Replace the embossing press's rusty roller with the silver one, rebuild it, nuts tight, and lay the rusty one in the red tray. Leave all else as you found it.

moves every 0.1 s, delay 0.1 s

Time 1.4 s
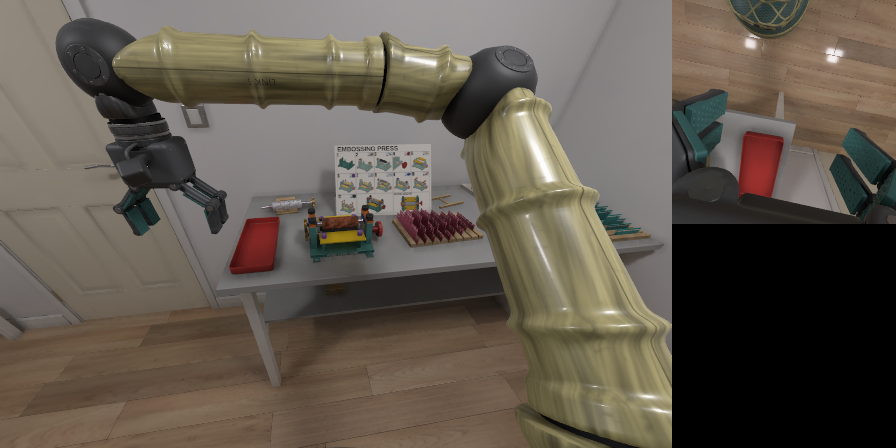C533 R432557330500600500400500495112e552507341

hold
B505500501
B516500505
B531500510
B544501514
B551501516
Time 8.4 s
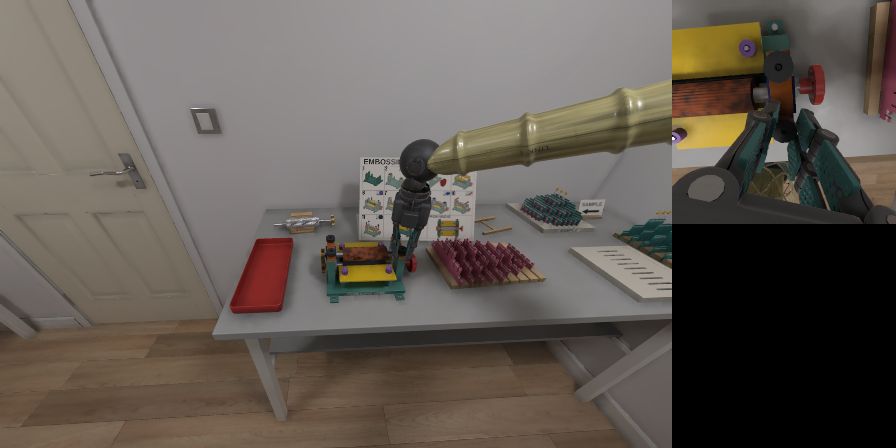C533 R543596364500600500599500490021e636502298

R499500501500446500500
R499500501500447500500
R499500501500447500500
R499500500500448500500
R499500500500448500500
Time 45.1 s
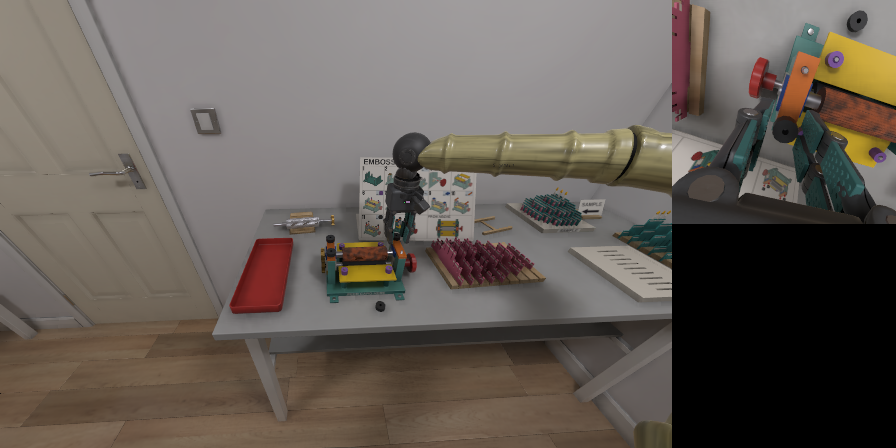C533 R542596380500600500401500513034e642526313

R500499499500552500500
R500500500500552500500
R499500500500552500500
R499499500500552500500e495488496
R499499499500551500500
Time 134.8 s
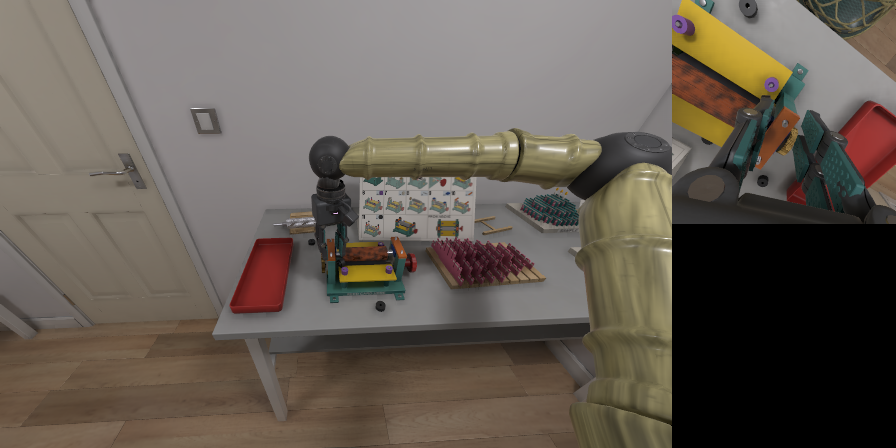C533 R496594362500600500403500475034e614533340

R500499500500552500500
R499499500500552500500
R499500500500552500500
R500500499500551500500e497484493
R500500499500552500500
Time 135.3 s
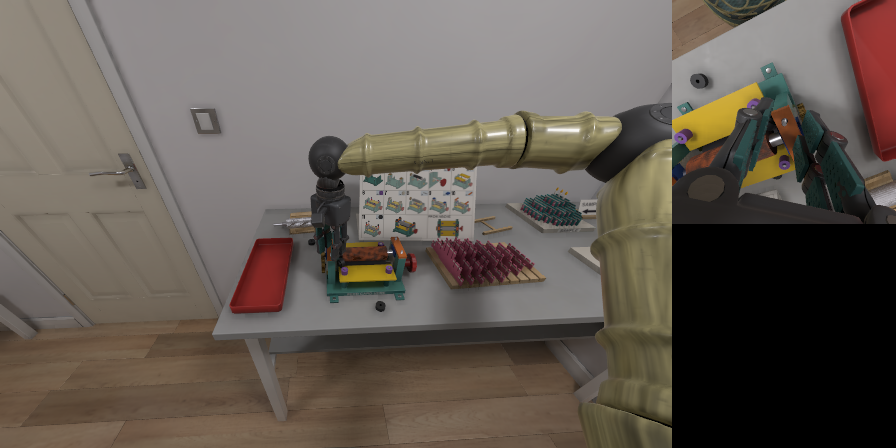C533 R496594362501600500433501574034e612521334

R500501500500552500500
R499500500500552501500
R499500500500554500500
R500500500500555500500
R499500500500554500500
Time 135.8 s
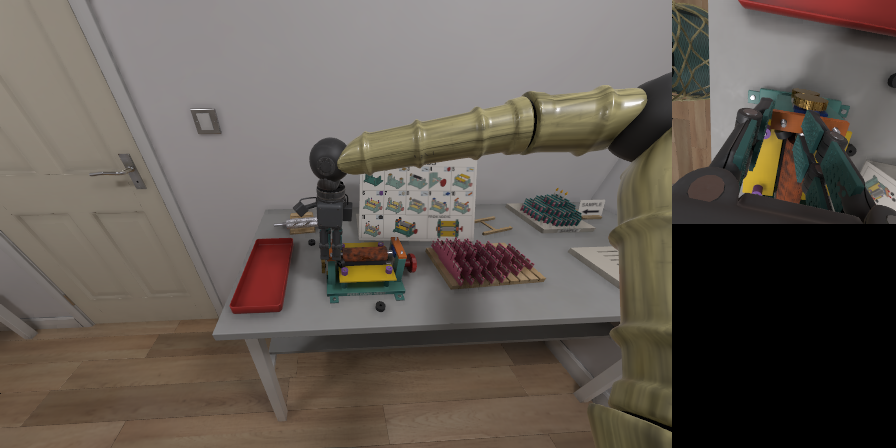C533 R495595362500600499518501598034e608512330

R500500499500555500500
R500500500500555500500
R499500500500554500500
R499499500500554500500
R500499499500553500500
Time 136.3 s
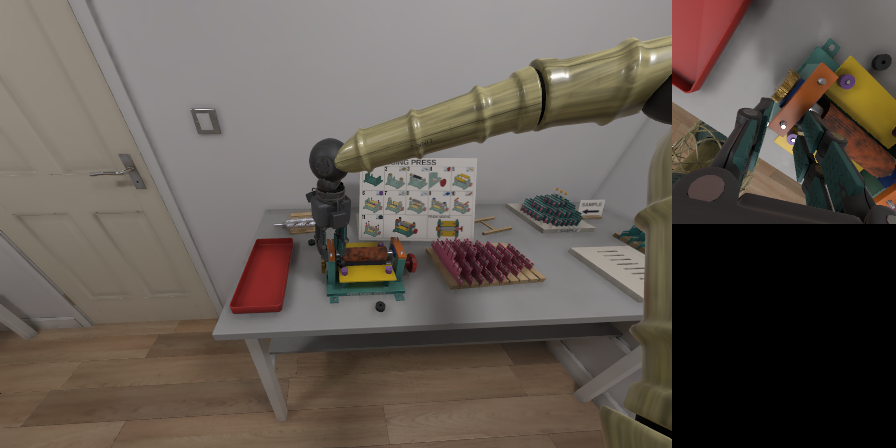C533 R495595362500600499594500533034e602497322

R500500499500555500500
R499500500500554499500
R499500500500544499466
R500500500500503500500
R501500500500464500500
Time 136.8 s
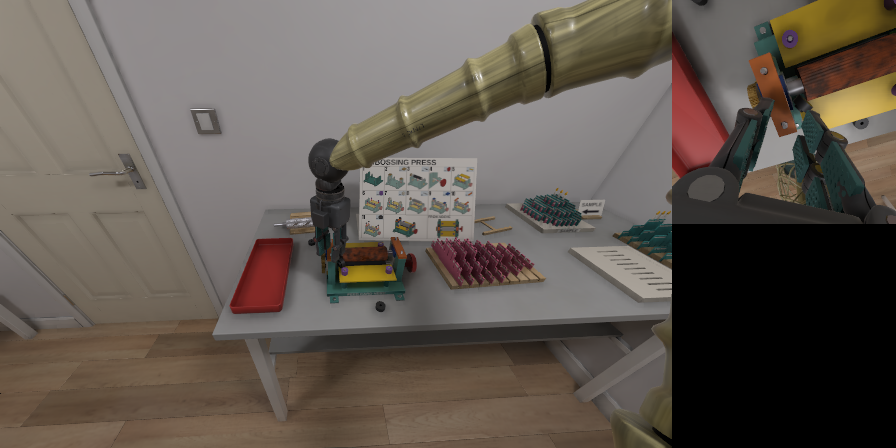C533 R496595362500600500580499441033e590483312

R502500501500448500500
R499500500500445500500
R498500499500445500500
R500500500500446500500
R501500501500446501500
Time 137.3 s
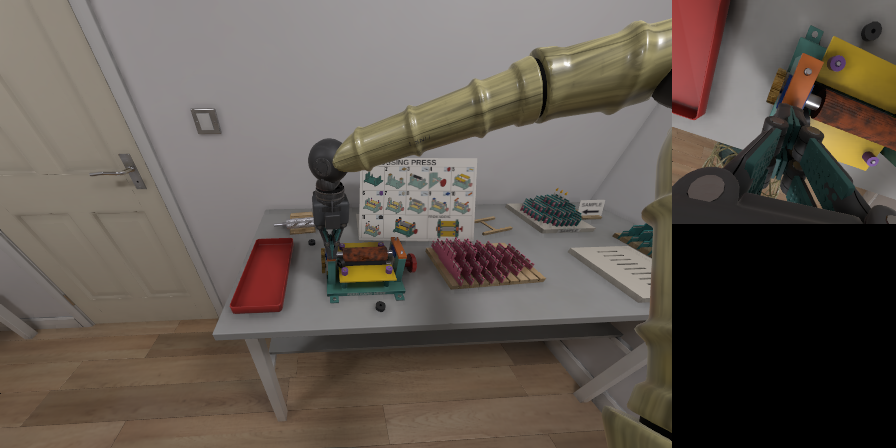C533 R495595362501600500597499525000e601497322

R500500500500446501500
R500500500500446500500
R499500500500446500500
R499499500500446500500
R500499500500447500500
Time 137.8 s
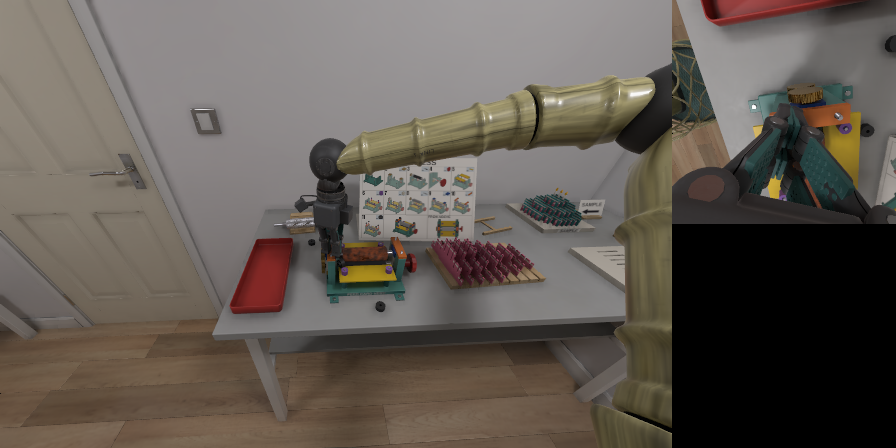C533 R495595362500600500527500596000e609511329

R500500500500448500500
R500500500500448500500
R500499500500449500500
R500499500500449500500
R500499499500448500500e504521509
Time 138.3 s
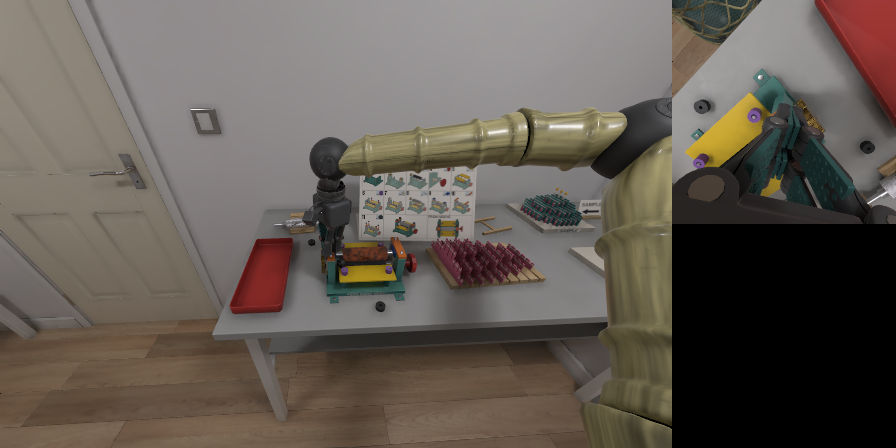C533 R496595362500600500434500575000e612522335

R499499499500448500500
R499500500500449500500
R500500500500449500500
R500499500500447500500
R500499500501447500500e501519507
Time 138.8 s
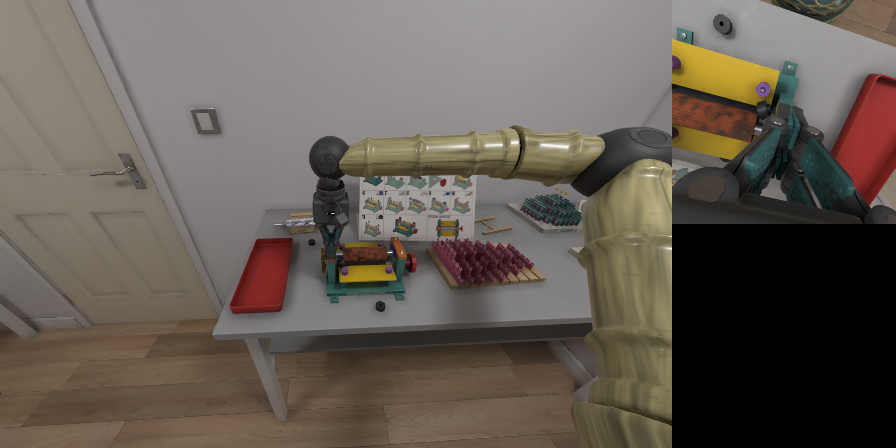C533 R496594362500600499401500486000e614533339

R499500500501448500500
R500500500500448500500
R500499500500458500500
R499500500500478500500
R499500499
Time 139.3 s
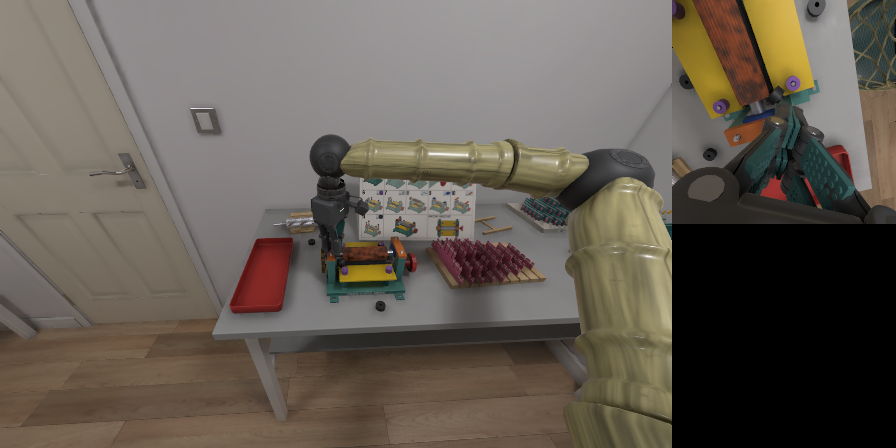C533 R496593362500600500454500411000e615541342

hold
hold
R500500500
hold
R500500500
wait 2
R500495501500513500500
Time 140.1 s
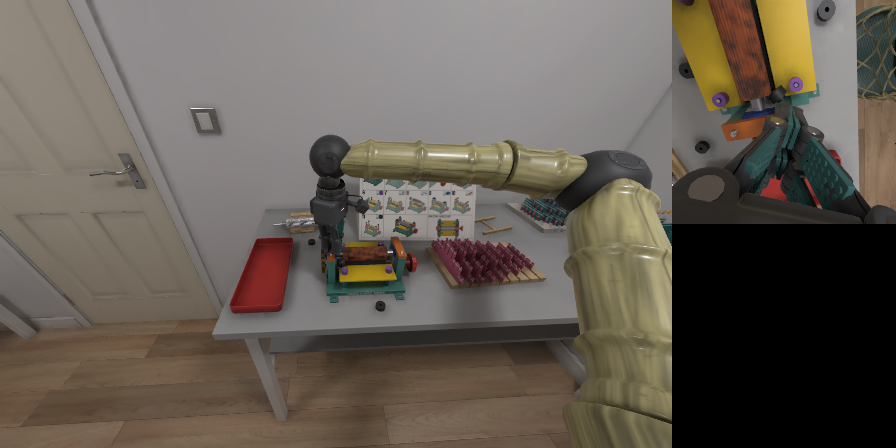C533 R496594362500600500458500409000e614541343

R500489503500526500540
R499489506500534500500
R499494510500539500500e497488497
R499498513500542500500e496490498
R499501512500541500500e496490498
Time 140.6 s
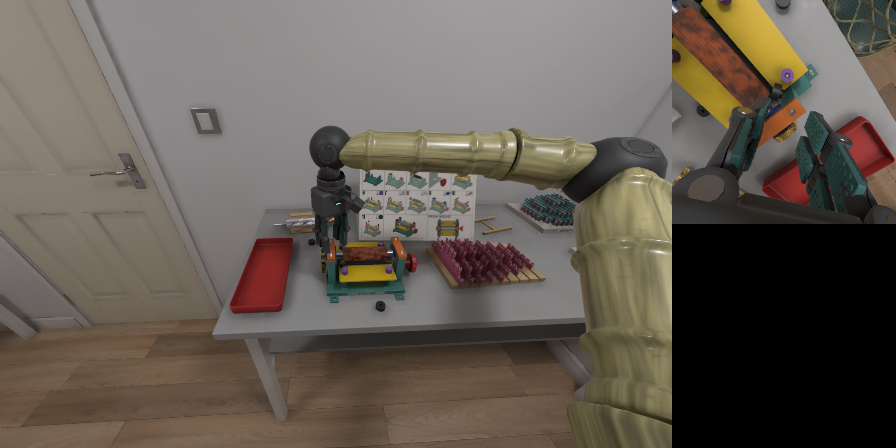C533 R495590366500600500411500454040e613535341

R499504509500535500500
R500507507500528500500
R500506504500516500500
hold
hold
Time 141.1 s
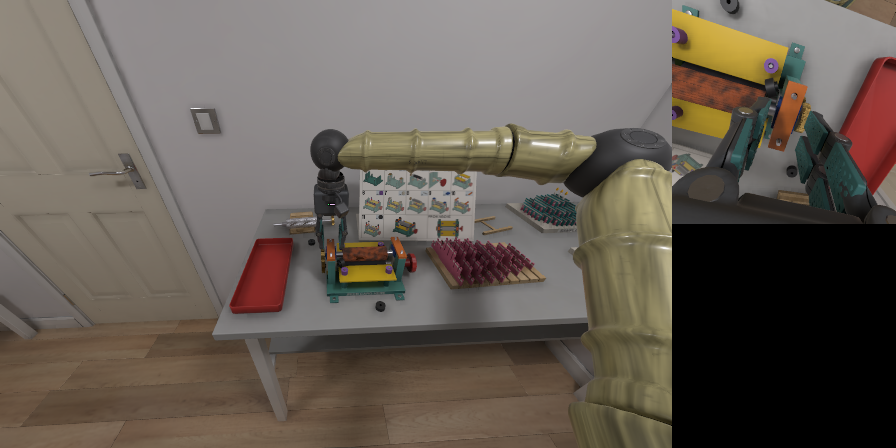C533 R495593369500600500400500494040e612532340

hold
hold
R499503499
R498507498
R498510499
R499510500
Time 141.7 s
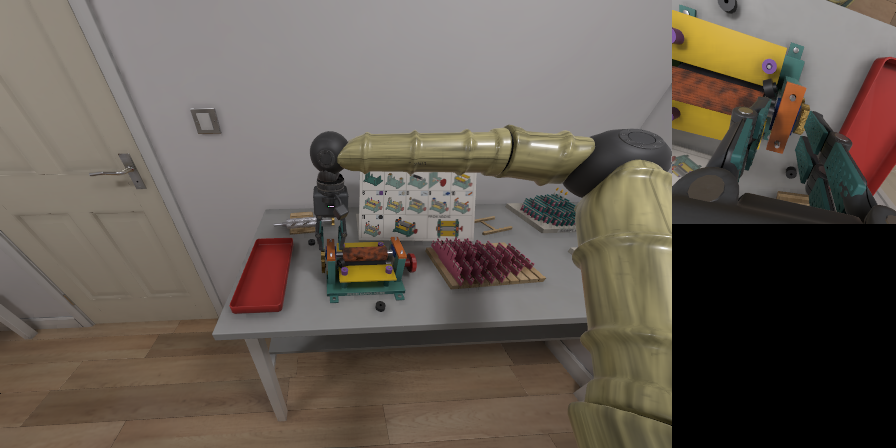C533 R495595369500600500400500494040e612533341

R500508500
R500505500
hold
hold
R500500499500500499476
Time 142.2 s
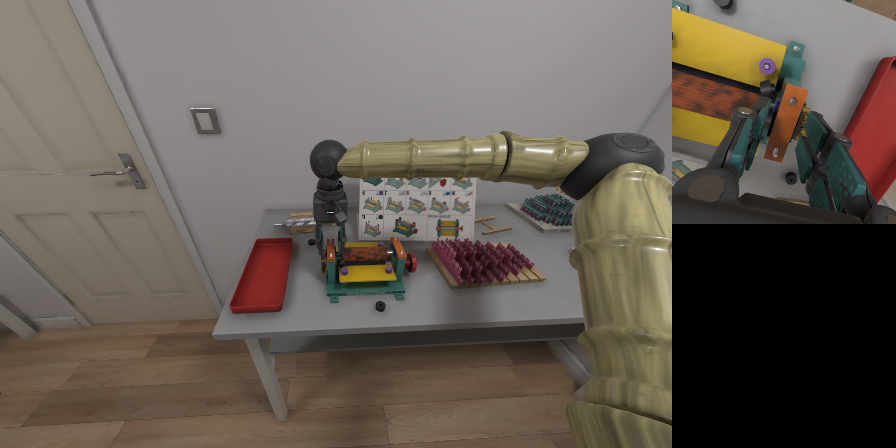C533 R495598369500600500400500494040e612534341

hold
R499500500500500500500
hold
hold
hold
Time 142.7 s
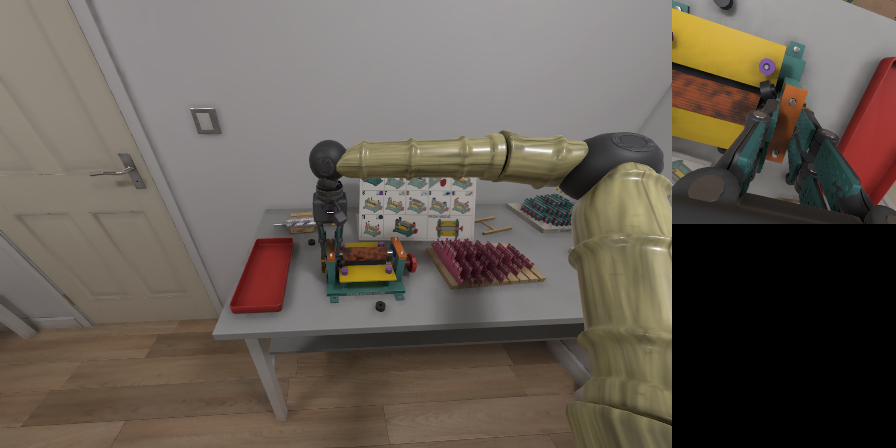C533 R495598369500600500400500494021e612534341

R500488500
R500477503
R498475518
R497480536
R496488546
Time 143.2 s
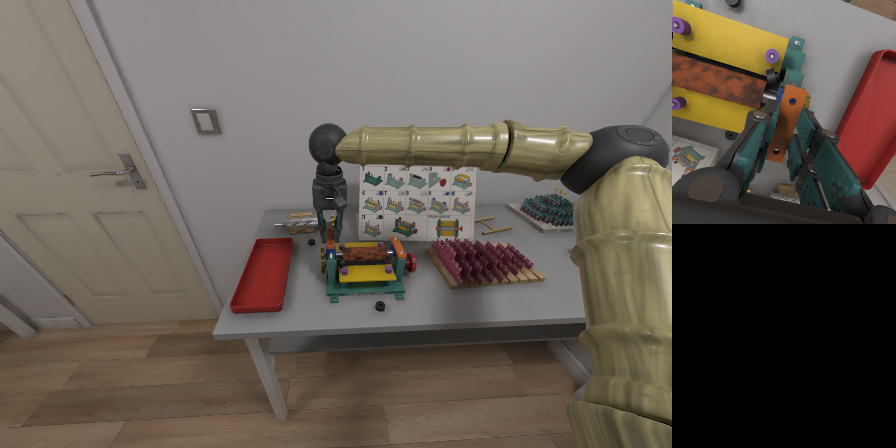C533 R494589375500600500400500494021e610531341

R496496549
R496506549
R496517546
R497530539e487521514
R498539529
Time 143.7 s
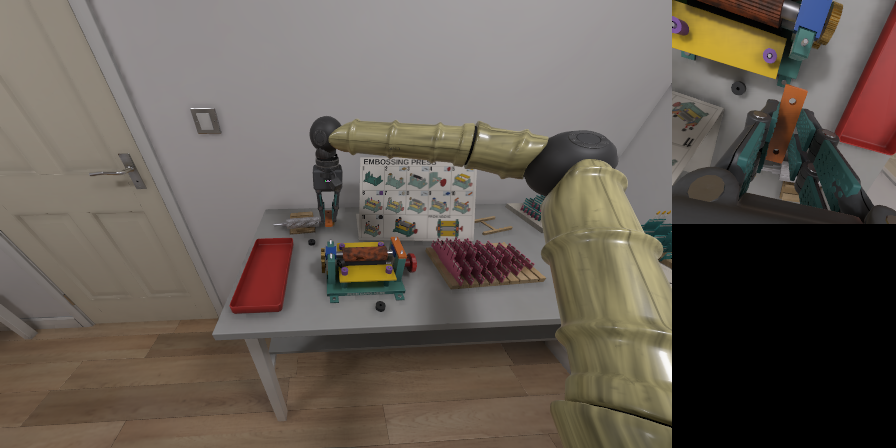C533 R492592401500600499400500494021e601534346

R498547519
R498550512
R499547507
R500541503
R500530500
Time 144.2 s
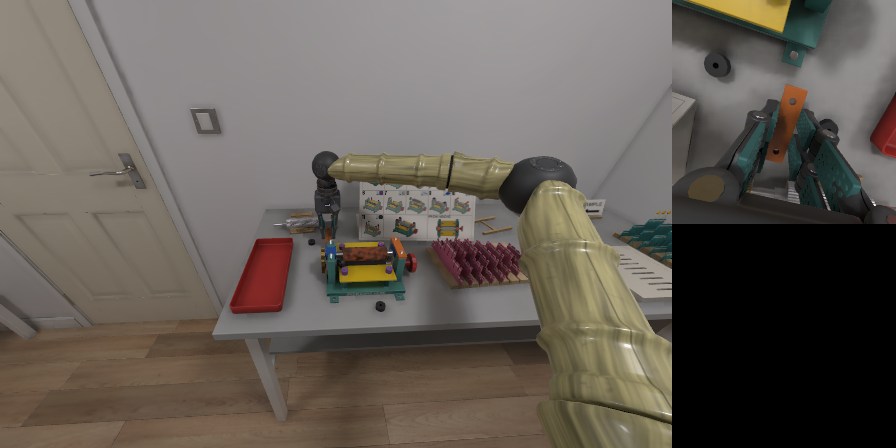C533 R491617409501600499400501494021e597547352

R500518500
R500508499
R500503499
hold
hold
R500501500500500500513
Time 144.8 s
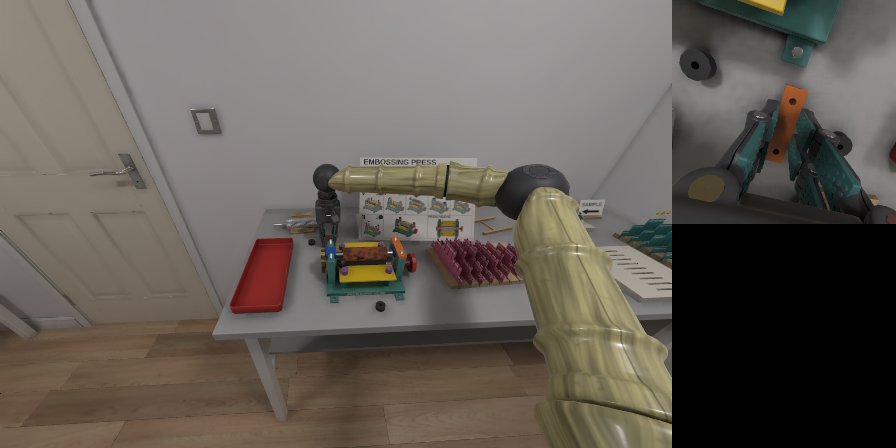C533 R491624409500600500400500494021e597551354

hold
hold
hold
hold
hold
R499487500500503500500
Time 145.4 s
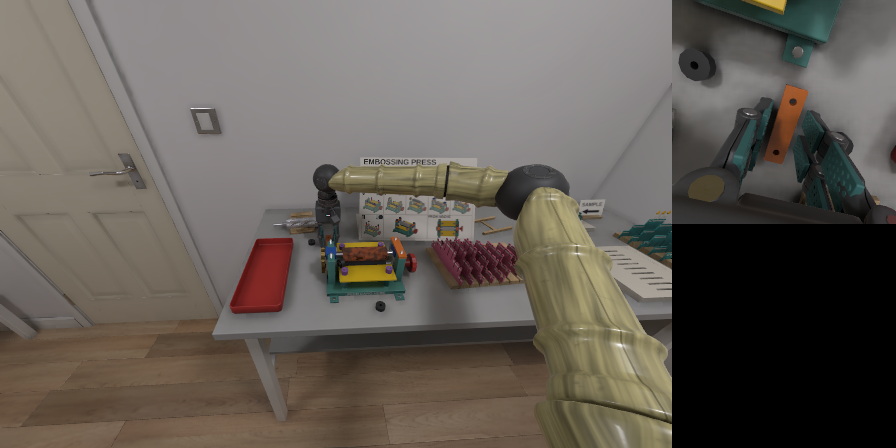C533 R491624409500600500400500494035e597551353

R500472499500509500500
R500459497500520500500
R501452494500530500519
R503447489500535500500
R505448482500537500500
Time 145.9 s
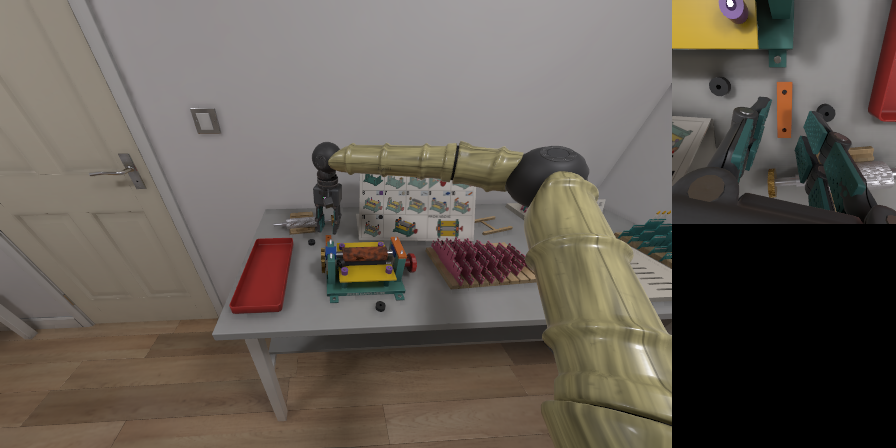C533 R492605407500600500404500529048e597542350

R508456472500537500500
R512466462499537500500e520473479
R514480454499537500500e525478477
R516494450499537500500e526481476
R515504449499536500500e525484477
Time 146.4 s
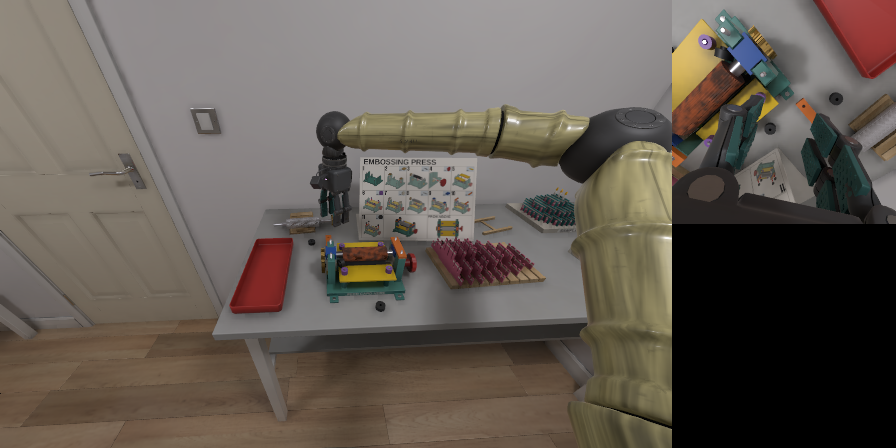C533 R499586385500600500453500588054e609523337

R514509453499533500500e522487480
R510516466499526500500e515494487
R506520481499518500500
R502514493499509500500
R500504498
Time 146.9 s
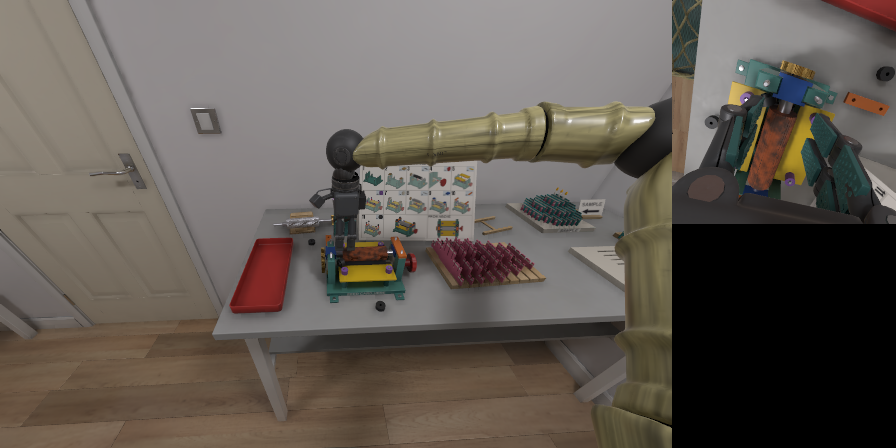C533 R504593370500600500493500600054e617519330

hold
hold
R500506501
R500511500500500499500
R500513500
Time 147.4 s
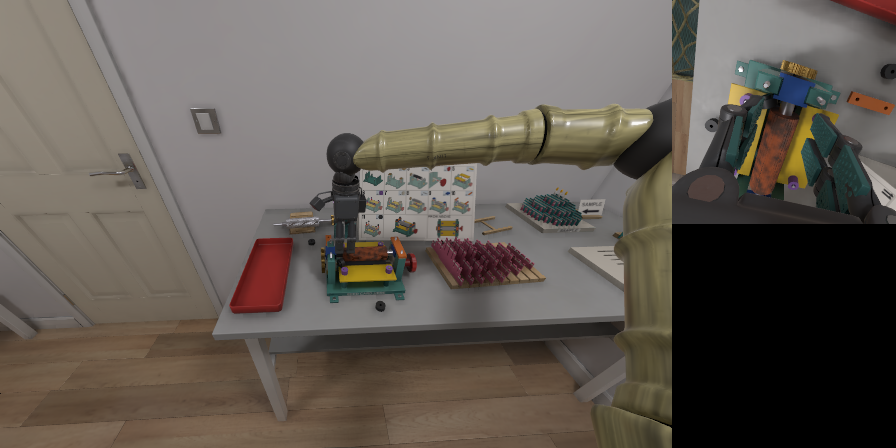C533 R504595370500600500494500600054e617520331

R499513500
R499511500
R500507500
hold
hold
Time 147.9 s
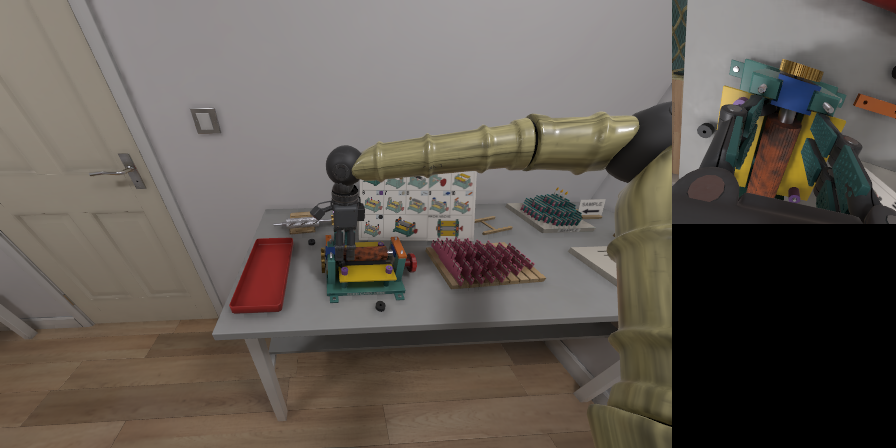C533 R504601370501600500494500600054e616522332

R499500500500500500483
hold
hold
hold
hold
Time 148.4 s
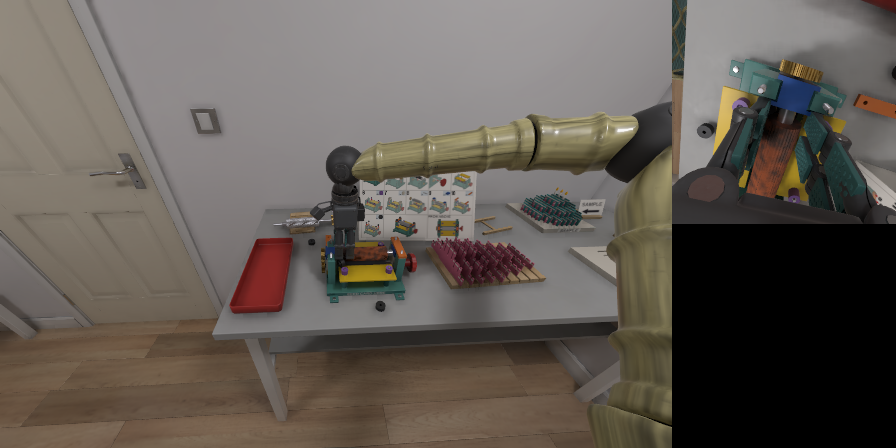C533 R504601370501600500494500600039e616522332

hold
R500487500
R499474498500502500500
R493466488500513500500
R485466476500526500500
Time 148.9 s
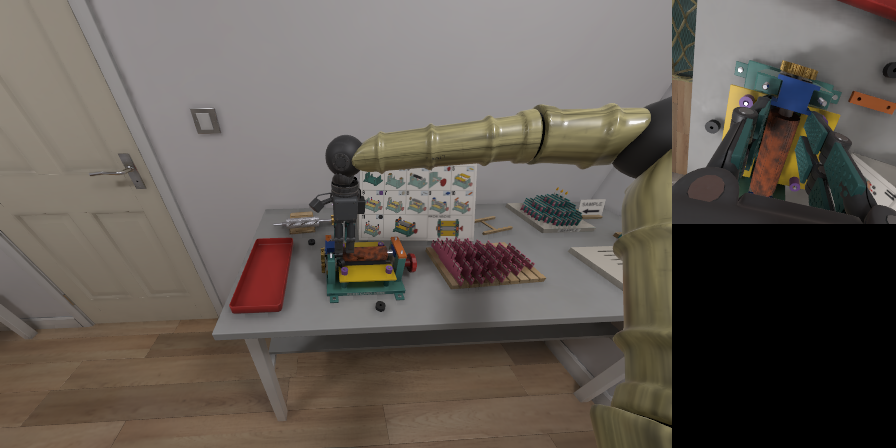C533 R503593369501600500498500600039e616519331

R478476464500532500500
R473489457500534500500
R472502455499535500500
R473512456499536500500
R477527462500536500500
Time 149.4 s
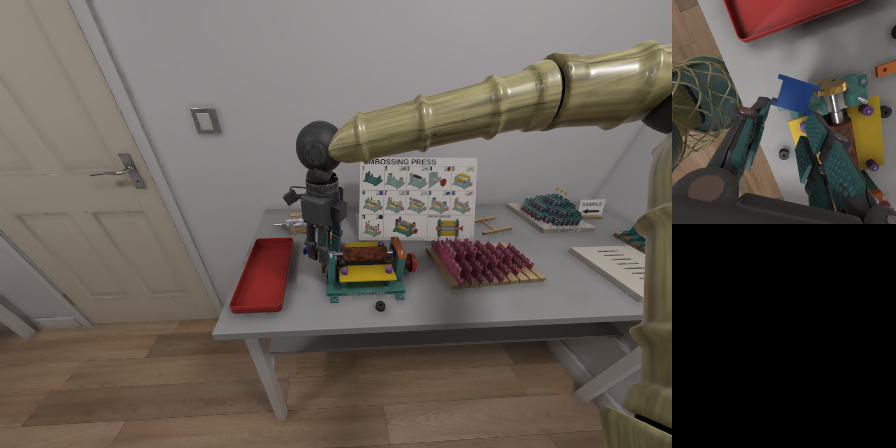C533 R489587345501600500563500577039e603499322

R482539470500535500500e470484501
R487549479499535501500e469490505
R492553487500535501500e468492506
R496550493500532501500e468494506
R498544496500528501500e471496506
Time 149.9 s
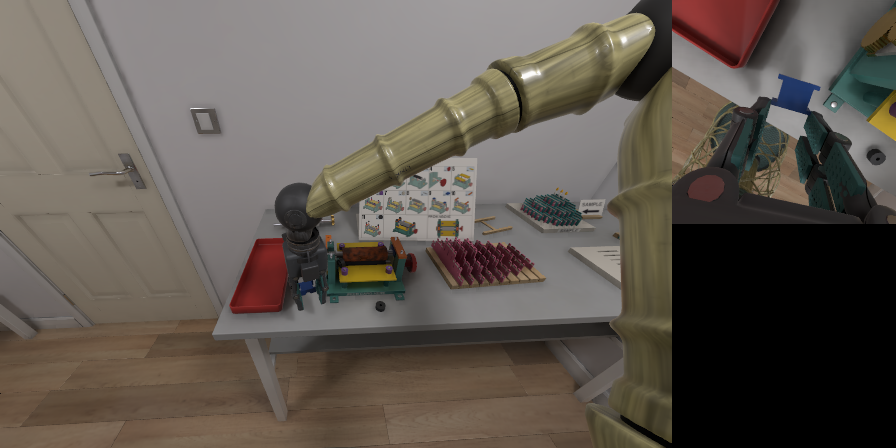C533 R483613335501600500597499523039e585492324

R499532499500518500500
R500521500500507500500
R500510500
hold
hold
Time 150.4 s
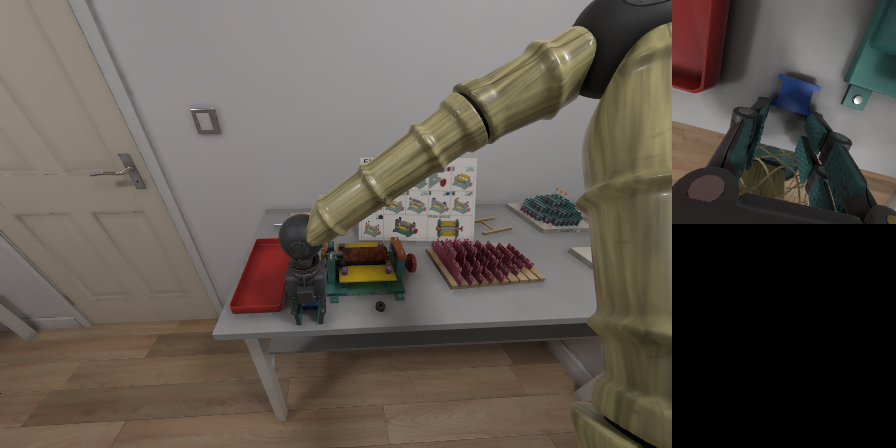C533 R483623334501600500600499506039e578492326

R500501500500500500512
hold
hold
hold
hold
hold
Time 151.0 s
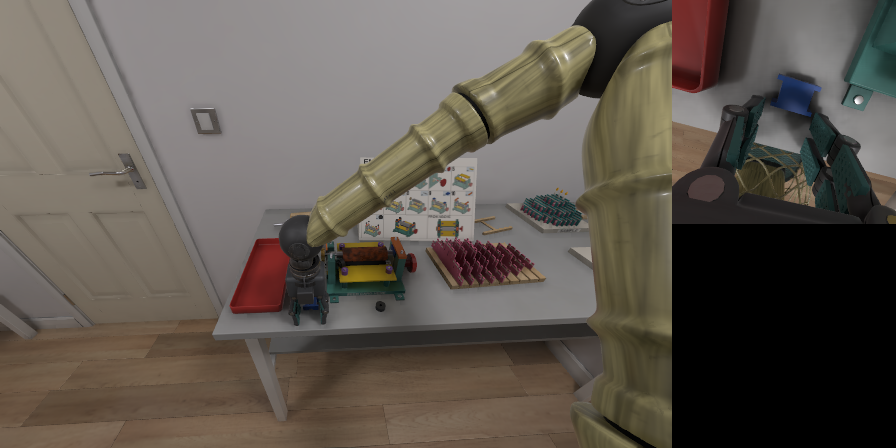C533 R483623334501600500600499506052e578492326

R500486500
R501472500
R504459501
R507451504499500500489
R514450509
